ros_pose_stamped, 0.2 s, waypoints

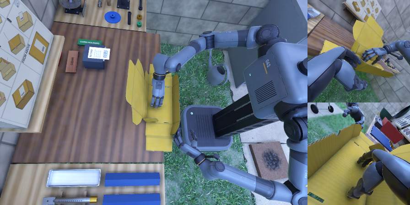R 570 -25 778, 1 2 -100, 4 100 2, 81, tips 16 -3 123, 28 94 125, 6 94 124, -17 95 121. L 433 176 812, -4 -97 -24, -100 5 -2, 51, tips 17 -13 123, 27 -80 125, 6 -81 124, -16 -81 121. Base. Camera 739 359 1636, -16 -38 -91, -99 3 16
right_pose: {position: {x: 0.5696, y: -0.0254, z: 0.7779}, orientation: {x: 0.019, y: 1.000, z: 0.009, w: 0.007}}
right_gripper: {position: 0.0808}
right_thumb: {thumb_x: 0.0162, thumb_y: -0.0033, thumb_z: 0.1233}
right_index: {index_x: 0.0279, index_y: 0.0938, index_z: 0.1251}
right_middle: {middle_x: 0.0056, middle_y: 0.0942, middle_z: 0.1243}
right_ring: {ring_x: -0.0170, ring_y: 0.0955, ring_z: 0.1206}
left_pose: {position: {x: 0.4330, y: 0.1755, z: 0.8119}, orientation: {x: 0.539, y: -0.572, z: 0.431, w: 0.442}}
left_gripper: {position: 0.0510}
left_thumb: {thumb_x: 0.0169, thumb_y: -0.0130, thumb_z: 0.1234}
left_index: {index_x: 0.0266, index_y: -0.0804, index_z: 0.1247}
left_middle: {middle_x: 0.0056, middle_y: -0.0805, middle_z: 0.1243}
left_ring: {ring_x: -0.0156, ring_y: -0.0806, ring_z: 0.1209}
base: {forward: 0.0000, left: 0.0000, turn_left: 0.000}

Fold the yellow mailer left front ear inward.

right_pose: {position: {x: 0.5691, y: -0.0274, z: 0.7671}, orientation: {x: 0.018, y: 1.000, z: 0.017, w: 0.002}}
right_gripper: {position: 0.0774}
right_thumb: {thumb_x: 0.0165, thumb_y: 0.0002, thumb_z: 0.1235}
right_index: {index_x: 0.0277, index_y: 0.0935, index_z: 0.1250}
right_middle: {middle_x: 0.0056, middle_y: 0.0943, middle_z: 0.1253}
right_ring: {ring_x: -0.0173, ring_y: 0.0953, ring_z: 0.1207}
left_pose: {position: {x: 0.4733, y: 0.1458, z: 0.8111}, orientation: {x: 0.541, y: -0.571, z: 0.429, w: 0.444}}
left_gripper: {position: 0.0515}
left_thumb: {thumb_x: 0.0167, thumb_y: -0.0128, thumb_z: 0.1234}
left_index: {index_x: 0.0267, index_y: -0.0809, index_z: 0.1244}
left_middle: {middle_x: 0.0056, middle_y: -0.0804, middle_z: 0.1243}
left_ring: {ring_x: -0.0154, ring_y: -0.0808, ring_z: 0.1209}
base: {forward: 0.0000, left: 0.0000, turn_left: 0.001}
